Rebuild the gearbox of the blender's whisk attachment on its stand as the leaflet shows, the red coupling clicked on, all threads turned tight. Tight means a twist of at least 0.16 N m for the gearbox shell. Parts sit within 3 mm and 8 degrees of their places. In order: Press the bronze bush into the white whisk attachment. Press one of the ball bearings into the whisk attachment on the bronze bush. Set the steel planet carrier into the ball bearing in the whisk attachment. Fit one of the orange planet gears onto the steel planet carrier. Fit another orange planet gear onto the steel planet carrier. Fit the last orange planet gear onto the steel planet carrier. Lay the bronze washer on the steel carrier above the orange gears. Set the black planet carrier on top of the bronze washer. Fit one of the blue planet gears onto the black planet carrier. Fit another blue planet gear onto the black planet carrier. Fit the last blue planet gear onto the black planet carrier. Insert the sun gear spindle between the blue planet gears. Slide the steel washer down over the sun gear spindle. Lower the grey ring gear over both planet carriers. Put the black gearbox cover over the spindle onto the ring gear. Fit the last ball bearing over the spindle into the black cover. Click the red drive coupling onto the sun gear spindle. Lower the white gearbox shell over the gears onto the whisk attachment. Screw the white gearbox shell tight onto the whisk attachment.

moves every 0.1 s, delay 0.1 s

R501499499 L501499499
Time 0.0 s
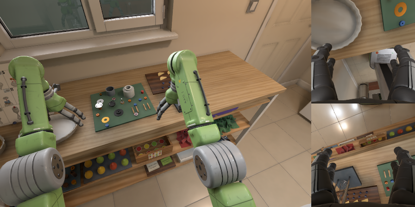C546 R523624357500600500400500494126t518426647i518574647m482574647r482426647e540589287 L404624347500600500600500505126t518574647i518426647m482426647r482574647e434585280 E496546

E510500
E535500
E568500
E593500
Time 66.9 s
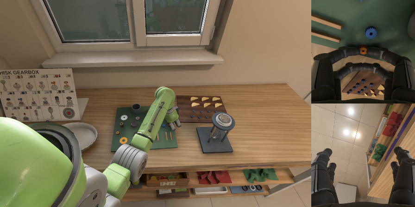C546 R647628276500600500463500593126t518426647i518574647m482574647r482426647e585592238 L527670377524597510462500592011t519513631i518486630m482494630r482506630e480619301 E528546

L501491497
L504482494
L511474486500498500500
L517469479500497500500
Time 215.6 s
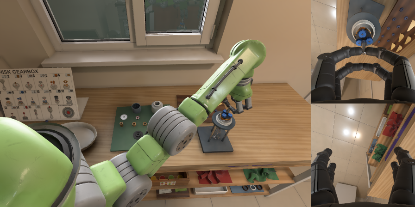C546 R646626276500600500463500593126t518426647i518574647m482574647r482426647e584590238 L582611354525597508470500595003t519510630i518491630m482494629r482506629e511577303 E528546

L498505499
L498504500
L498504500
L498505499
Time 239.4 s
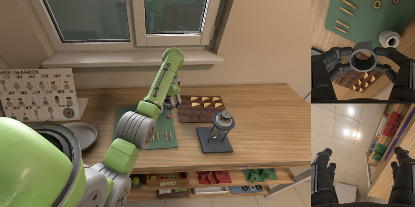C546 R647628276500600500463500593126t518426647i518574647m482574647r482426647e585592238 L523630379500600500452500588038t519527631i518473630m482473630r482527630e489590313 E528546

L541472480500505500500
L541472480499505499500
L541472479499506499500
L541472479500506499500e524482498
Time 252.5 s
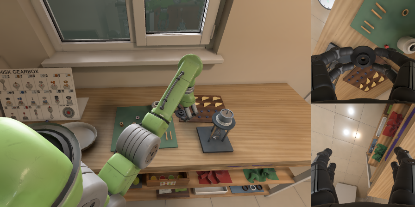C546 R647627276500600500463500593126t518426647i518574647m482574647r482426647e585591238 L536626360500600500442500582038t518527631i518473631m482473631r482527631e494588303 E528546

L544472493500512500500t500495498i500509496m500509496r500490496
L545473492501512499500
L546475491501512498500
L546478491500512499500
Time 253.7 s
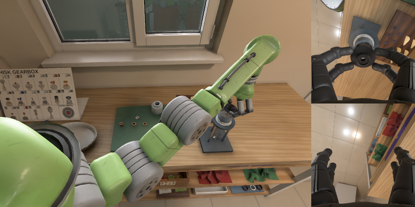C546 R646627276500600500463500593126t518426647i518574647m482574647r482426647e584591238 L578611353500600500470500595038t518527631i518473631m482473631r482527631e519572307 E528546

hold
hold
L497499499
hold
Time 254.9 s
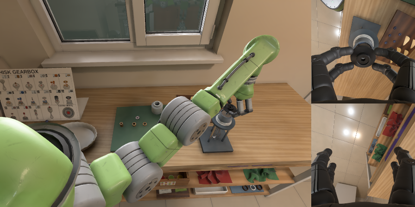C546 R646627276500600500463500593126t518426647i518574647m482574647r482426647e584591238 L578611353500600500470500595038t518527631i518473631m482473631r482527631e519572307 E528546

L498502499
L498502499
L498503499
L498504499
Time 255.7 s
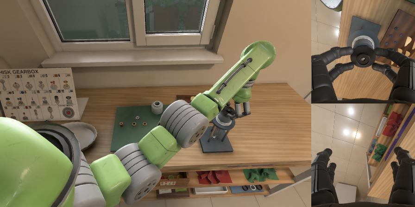C546 R646627276500600500463500593126t518426647i518574647m482574647r482426647e584591238 L578616353500600500470500595038t518527631i518473631m482473631r482527631e519576307 E528546

L498506499
L498502499
hold
hold
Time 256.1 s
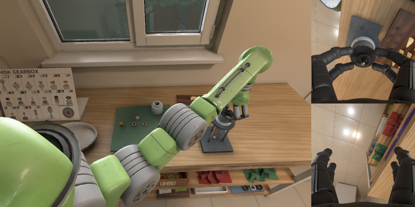C546 R646627276500600500463500593126t518426647i518574647m482574647r482426647e584591238 L578619353500600500470500595038t518527631i518473631m482473631r482527631e519578307 E528546

Lt500498499i500505498m500505498r500494497
Lt500499500i500502500m500502500r500498500
Lt500501500i500499500m500499500r500501500
Lt500502500i500498500m500498500
Lt500503500i500497500m500497500r500503500
Lt500503500i500496500m500496500r500504500
Lr500503500
hold
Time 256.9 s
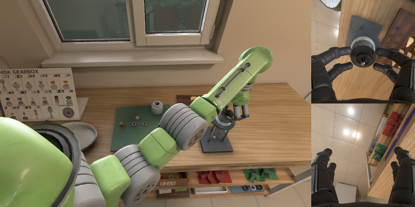C546 R646627276500600500463500593126t518426647i518574647m482574647r482426647e584591238 L578619353500600500470500595045t518531631i518470631m482470631r482530631e519578307 E528546

hold
hold
L494492499500499500500
L487485499500498500500
L472488500500495500500
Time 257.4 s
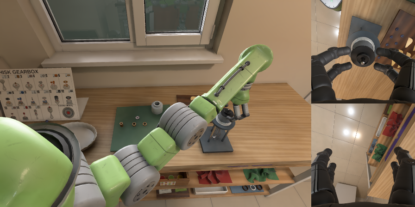C546 R646627276500600500463500593126t518426647i518574647m482574647r482426647e584591238 L576617353500600500469500595046t518531631i518469631m482469631r482531631e518577307 E528546

L459496500500493500500
L451505501500491500500e469513493
L449512501500490501500
L450518502499489501500
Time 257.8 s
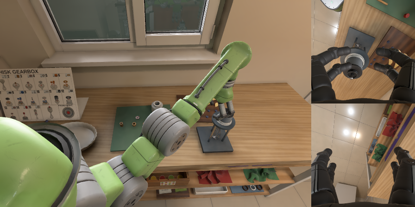C546 R646626276500600500463500593126t518426647i518574647m482574647r482426647e585590238 L559616354501600501458500591046t518531631i518469631m482469631r482531631e507579304 E528546

L451520503499489501500
L452522505499489501500
L452523506499488501500
L453524508500488501500
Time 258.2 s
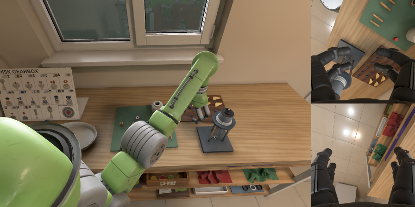C546 R647626276500600500463500593126t518426647i518574647m482574647r482426647e585590238 L536626356500600500441500581046t518531631i518469631m482469631r482531631e490589299 E528546

L454524510500488500500
L455525512500487500500
L457525514500487501500
L459525516500487501500
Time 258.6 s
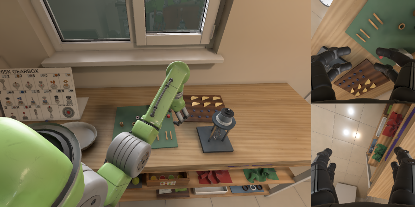C546 R647626276500600500463500593126t518426647i518574647m482574647r482426647e585591238 L519636361501600500429500570046t518531631i518469631m482469631r482531631e483596297 E528546

L460525519500487500500
L460525522500488500500
L461524525500488501500
L463523527501488501500
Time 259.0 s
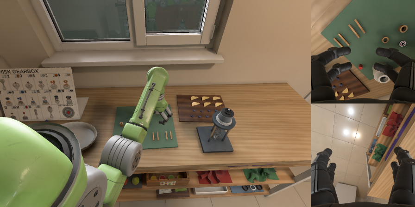C546 R647626276500600500463500593126t518426647i518574647m482574647r482426647e585591238 L500649372500600499415501553046t518531631i518469631m482469631r482531631e475604301 E528546

L464522528501488500500
L465521529501489500500
L466521530501490500500
L470520528501493500500
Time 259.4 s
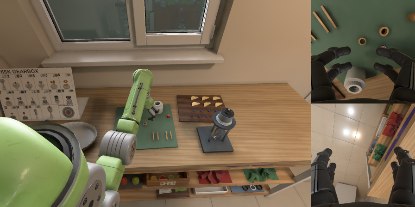C546 R647626276500600500463500593126t518426647i518574647m482574647r482426647e585591238 L484659385501600499407501538046t518531631i518469631m482469631r482531631e471607310 E528546

L476518523
L485515515
L493512507
L498506502
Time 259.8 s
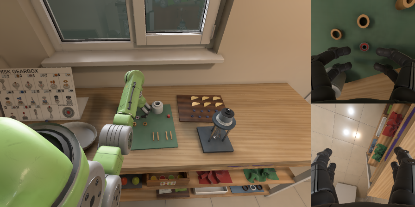C546 R647626276500600500463500593126t518426647i518574647m482574647r482426647e585591238 L477666392500600499407501536046t518531631i518469631m482469631r482531631e468608315 E528546

hold
hold
Le501512500
hold
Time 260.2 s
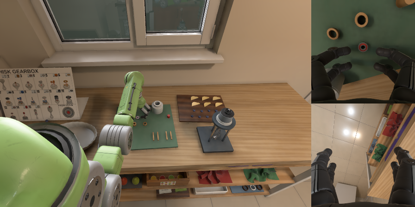C546 R647626276500600500463500593126t518426647i518574647m482574647r482426647e585591238 L477667392500600500407500536046t518531631i518469631m482469631r482531631e468609316 E528546

hold
L500501499t500499500i500503500m500502500r500497500
L500503498t500496500i500506500m500504500r500495500
L500504498m500505500r500495500
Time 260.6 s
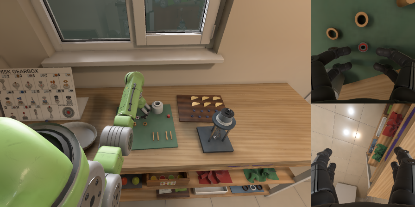C546 R647626276500600500463500593126t518426647i518574647m482574647r482426647e585591238 L477667392500600500407500536044t518531631i518470631m482469631r482530631e468610316 E528546

L499504499t500494500i500505500m500505500r500495500
L499504499m500505500
L500503499t500499499i500504498m500503498r500497498
L500502499t500501500i500501500m500502500r500499500
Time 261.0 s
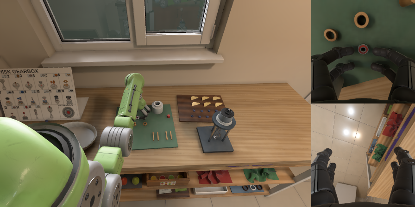C546 R647626276500600500463500593126t518426647i518574647m482574647r482426647e585591238 L477669392500600500407500536032t518524630i518477631m482476631r482524630e468611315 E528546

L499501499i500502500m500502500r500498500
Lt500498500i500504499m500505499r500495499
Lt500498500i500499500m500499500r500500501
Lm500498500
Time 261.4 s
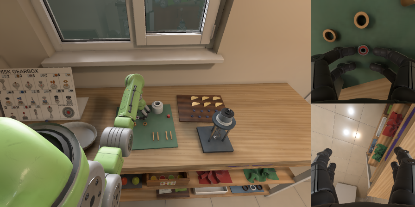C546 R647626276500600500463500593126t518426647i518574647m482574647r482426647e585591238 L477670392500600500407500536029t518524630i518479630m482479630r482521630e468612315 E528546

Lr500503501
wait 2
L500499499
L501499499
hold
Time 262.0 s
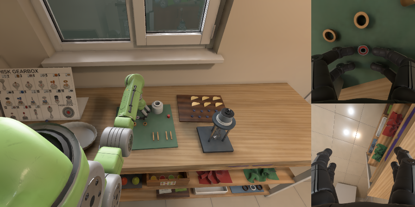C546 R647626276500600500463500593126t518426647i518574647m482574647r482426647e585591238 L477670392500600500407500536031t518523631i518477630m482476630r482524631e468612315 E528546

Le500505500
hold
hold
Lt500494500i500505500m500505500r500495499
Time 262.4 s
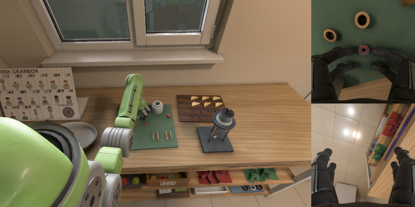C546 R647626276500600500463500593126t518426647i518574647m482574647r482426647e585591238 L477670392500600500407500536031t518523631i518477630m482476630r482524631e469612315 E528546

hold
Li500505500r500495500
Lt500498500i500505500m500505500r500495500
Lt500498500i500505500r500495500
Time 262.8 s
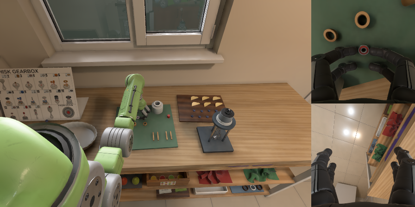C546 R647626276500600500463500593126t518426647i518574647m482574647r482426647e585591238 L477670392500600500407500536020t518518631i518482631m482481630r482519630e469612315 E528546

Lt500498500i500505500m500505500r500495500
Lt500502500i500500499m500505500r500495500
Li500499499m500505500r500495500
Lm500505500r500495500
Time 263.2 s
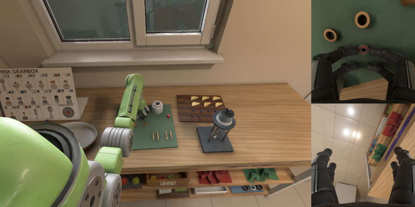C546 R647626276500600500463500593126t518426647i518574647m482574647r482426647e585591238 L477670392500600500407500536018t518518631i518484630m482487630r482513630e469612315 E528546

Lm500505500r500495500
Lm500505500r500495500
Lm500505500r500495500
Lt500497500i500501500m500501500r500499500
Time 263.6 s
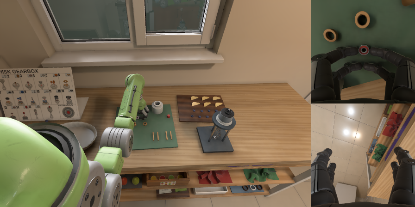C546 R647626276500600500463500593126t518426647i518574647m482574647r482426647e585591238 L477670392500600500407500536020t518519631i518483630m482492630r482507631e469612315 E528546

Lt500494499i500504499m500503498r500497498
Lt500496500i500502501m500503500r500497500
Li500501500m500502499r500498499
Lt500497498i500504498m500505497r500495497
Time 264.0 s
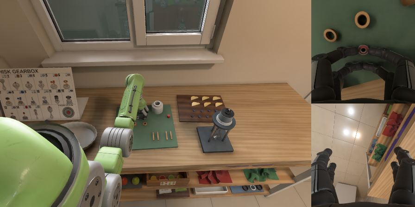C546 R647626276500600500463500593126t518426647i518574647m482574647r482426647e585591238 L477670392500600500407500536016t518516631i518484630m482493631r482506631e469612315 E528546

Lt500497498i500505497r500494496
Lt500496499i500506498m500506497r500494497
Lt500496499i500506498r500494497
Lt500495498i500507497m500507496r500493496
Lm500507497
hold
L502496498i500508496m500508496r500492496
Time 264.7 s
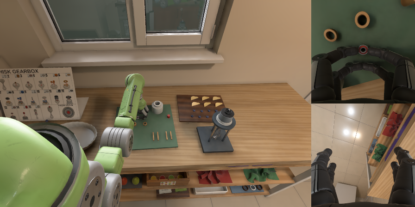C546 R647626276500600500463500593126t518426647i518574647m482574647r482426647e585591238 L477670392500600500407500536015t518515631i518484630m482494630r482505630e469612316 E528546

L505488497t500494497i500509496m500508495r500491495
L514480494501503500500t500493497i500510496m500509495
L527475490501508500500
L536474487500510500500
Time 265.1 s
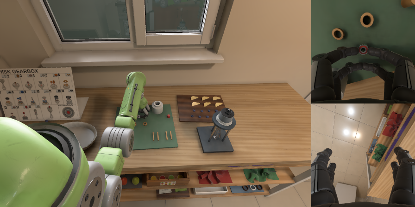C546 R647626276500600500463500593126t518426647i518574647m482574647r482426647e585590238 L482664390500600500408500539015t518515631i518484631m482494631r482505631e471610313 E528546

L540472486499511500500
L541472485499511500500
L541472485500511500500
L542472485500512500500
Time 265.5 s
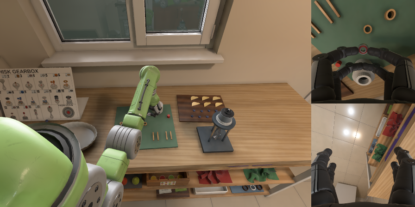C546 R647626276500600500463500593126t518426647i518574647m482574647r482426647e585591238 L500652384500600500416500554015t518515631i518484631m482494631r482505631e478604311 E528546

L541472484499512500500e519485500
L541472484499511499500
L540472485499511499500
L540472485500512500500e520474500
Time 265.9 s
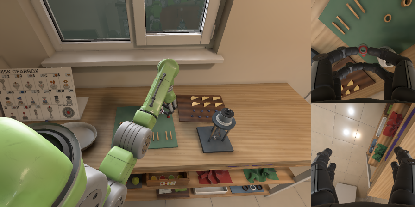C546 R647626276500600500463500593126t518426647i518574647m482574647r482426647e585591238 L518640377500600500426500568015t518515631i518484631m482494631r482505631e487597310 E528546

L541472485500512500500
L541472484500511500500
L540473484500511499500
L540471485500512499500
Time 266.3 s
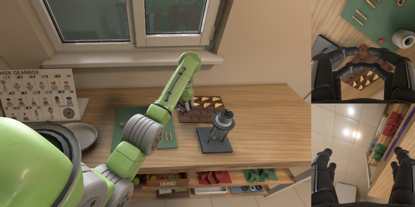C546 R647628276500600500463500593126t518426647i518574647m482574647r482426647e585592238 L537629371499600501440499580015t518515631i518484631m482494631r482505631e496587310 E528546

L540472484499512500500e525479503
L540473484499511500500
L541474484500511499500
L542476484500511499500
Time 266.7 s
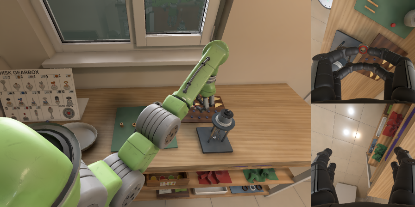C546 R647628276500600500463500593126t518426647i518574647m482574647r482426647e585592238 L555617364499600500455500589015t518515631i518484631m482494631r482505631e507577310 E528546

L543479483500511499500
L542485483500509499500i500511494
L538493485501506499500
L529499489
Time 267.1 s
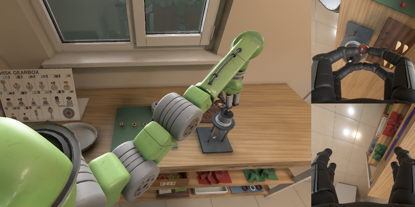C546 R646628276500600500463500593126t518426647i518574647m482574647r482426647e584592238 L572610358499600499468500595015t518515631i518484631m482494631r482505631e516570310 E528546

L519503493
L510504496500500499500
hold
hold
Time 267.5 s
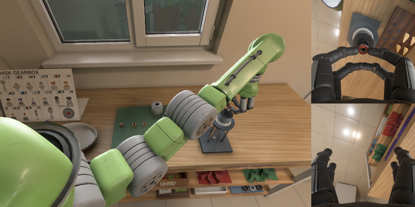C546 R646628276500600500463500593126t518426647i518574647m482574647r482426647e584592238 L582611354499600500470500595015t518515632i518484631m482494631r482505631e523568309 E528546

hold
hold
hold
hold
L497500499
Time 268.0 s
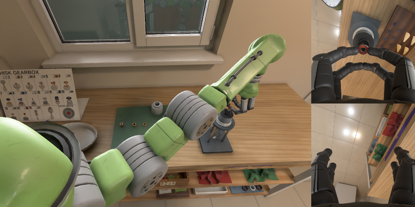C546 R646628276500600500463500593126t518426647i518574647m482574647r482426647e584592238 L582611354500600500470500595015t518515632i518484631m482494631r482505631e523569309 E528546

hold
hold
hold
hold
hold
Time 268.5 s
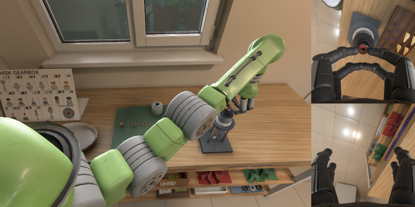C546 R646628276500600500463500593126t518426647i518574647m482574647r482426647e584592238 L582611354500600500470500595015t518515632i518484631m482494631r482505631e522569309 E528546

hold
L498501499
L498502499
L498502499
L498502499
L498503499
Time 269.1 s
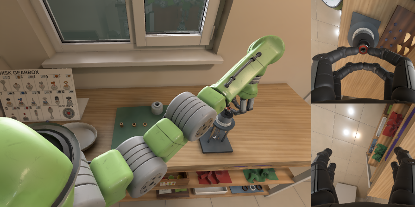C546 R646628276500600500463500593126t518426647i518574647m482574647r482426647e584592238 L582612354500600500470500595015t518515632i518484631m482494631r482505631e522570309 E528546

L498504499
L498504500
L498503500
hold
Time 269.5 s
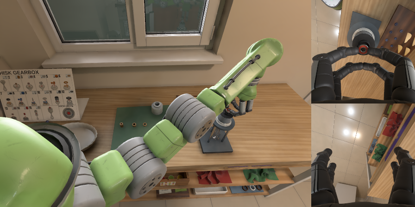C546 R646628276500600500463500593126t518426647i518574647m482574647r482426647e584592238 L582614354500600500470500595015t518515632i518484631m482494631r482505631e522571309 E528546

hold
hold
Lt500497498i500505497m500505497r500495497
Lt500499500i500501500m500501500r500499500
Lt500501500i500499500m500499500r500501500
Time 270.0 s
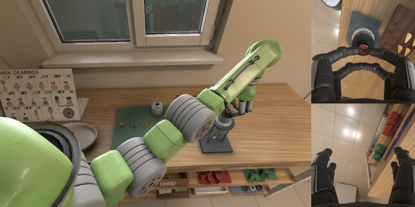C546 R646628276500600500463500593126t518426647i518574647m482574647r482426647e584592238 L582615354500600500470500595015t518515632i518484631m482494631r482506631e522572309 E528546

Lt500502500i500498500m500498500r500502500
Lt500503500i500497500m500498500
Lt500506500i500493500m500488500r500512500
Lt500506499i500493500m500487500r500513500
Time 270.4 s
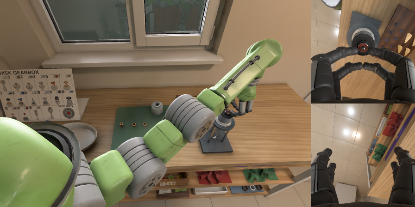C546 R646628276500600500463500593126t518426647i518574647m482574647r482426647e584592238 L582615354500600500470500595020t518518632i518482631m482491631r482508631e522572309 E528546

Lt500503499i500496500
Lt500500499i500500499
Li500502500
Li500502500
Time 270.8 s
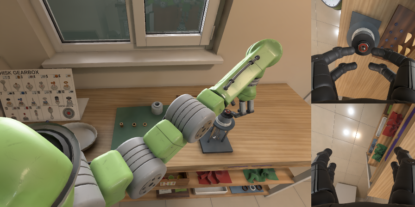C546 R646628276500600500463500593126t518426647i518574647m482574647r482426647e584592238 L582615354500600500470500595027t518521631i518478631m482479631r482520631e522572309 E528546

hold
L498498499
L498497499
L498496498
L498496498
